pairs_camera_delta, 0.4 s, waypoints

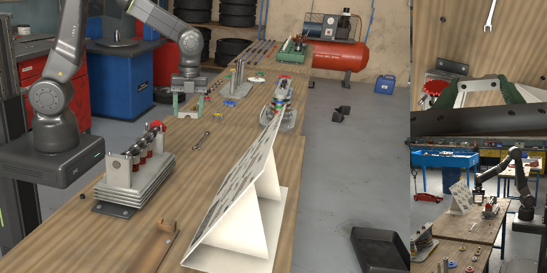R -55 -77 1201, -5 91 40, 100 3 7, 67. Base. Camera 1400, 5 -92 -40

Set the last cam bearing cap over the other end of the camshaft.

position x=-93 y=-4 z=-63 rotation rx=-1.3 ry=+15.8 rz=+7.2 grip=-10 | base forward=+0 left=+0 turn_left=+0.0
